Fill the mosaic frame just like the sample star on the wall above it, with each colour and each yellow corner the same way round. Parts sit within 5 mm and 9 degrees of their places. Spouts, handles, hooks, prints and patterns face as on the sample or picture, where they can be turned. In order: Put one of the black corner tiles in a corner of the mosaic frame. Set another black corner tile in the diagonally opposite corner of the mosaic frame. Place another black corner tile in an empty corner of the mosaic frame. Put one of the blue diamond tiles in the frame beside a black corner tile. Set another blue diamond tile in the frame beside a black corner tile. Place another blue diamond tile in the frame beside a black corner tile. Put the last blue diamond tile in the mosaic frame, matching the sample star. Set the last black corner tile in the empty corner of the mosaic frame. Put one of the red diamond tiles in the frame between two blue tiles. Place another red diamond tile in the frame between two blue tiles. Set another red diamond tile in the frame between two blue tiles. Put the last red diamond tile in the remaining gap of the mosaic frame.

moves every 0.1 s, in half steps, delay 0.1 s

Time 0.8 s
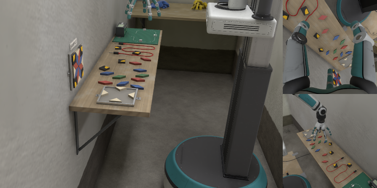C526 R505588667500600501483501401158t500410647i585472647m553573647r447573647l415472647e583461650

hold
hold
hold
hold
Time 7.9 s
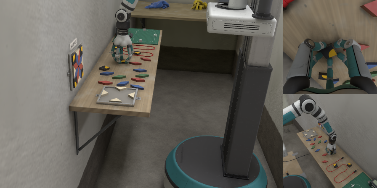C526 R481657680500600500517500401044t500470647i529490646m518526647r483525646l470491647e534508665

Ri496502500r502496500
Ri495501500r499500500
Ri495501500r499501500
Rt500501500i499500500m499499500r501499500l502501500
Rt500504499i495501498m496495498r504494498l507502498
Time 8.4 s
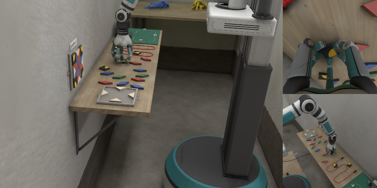C526 R481657680500600500517500401045t500469647i524492647m519526647r483523647l469490647e534508665

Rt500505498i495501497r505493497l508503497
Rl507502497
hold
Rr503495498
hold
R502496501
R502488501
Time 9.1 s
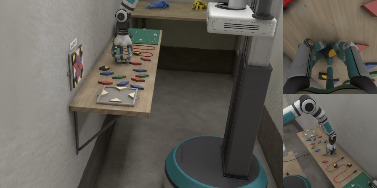C526 R481657680500600500517500401041t500470646i524492646m518524646r485522646l471491647e534508665

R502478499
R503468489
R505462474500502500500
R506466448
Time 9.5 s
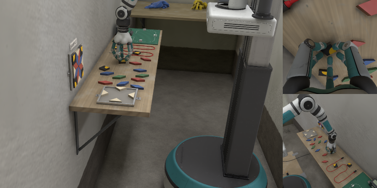C526 R481652678500600500517500401035t500473645i521493645m516522645r487518645l474492645e535505664

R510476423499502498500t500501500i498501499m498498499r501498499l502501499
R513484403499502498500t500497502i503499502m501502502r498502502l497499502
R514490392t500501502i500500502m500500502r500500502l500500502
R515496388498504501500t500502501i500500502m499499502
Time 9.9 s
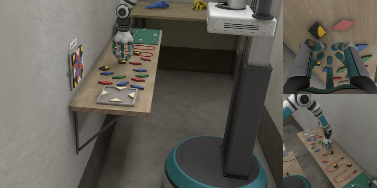C526 R483647661501600500515500401034t500472646i521493645m516521646r487517645l476492645e537499655

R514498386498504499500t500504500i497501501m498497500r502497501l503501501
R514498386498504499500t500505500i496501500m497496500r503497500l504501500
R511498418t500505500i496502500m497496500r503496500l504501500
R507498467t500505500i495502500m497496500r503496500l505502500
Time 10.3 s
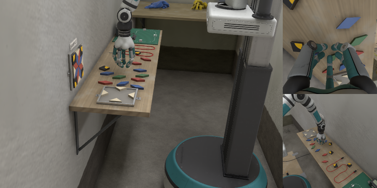C526 R485647636501600500512499401027t500477646i518494646m514519647r489515647l478493646e537497641

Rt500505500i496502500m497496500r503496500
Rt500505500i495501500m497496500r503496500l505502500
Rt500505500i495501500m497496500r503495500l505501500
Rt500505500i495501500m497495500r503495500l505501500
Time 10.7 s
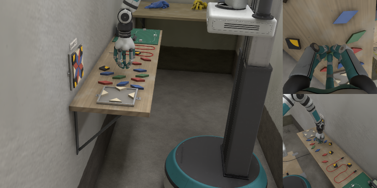C526 R485647634501600499512499401015t500484647i513496647m510514647r492511647l483495647e537497638

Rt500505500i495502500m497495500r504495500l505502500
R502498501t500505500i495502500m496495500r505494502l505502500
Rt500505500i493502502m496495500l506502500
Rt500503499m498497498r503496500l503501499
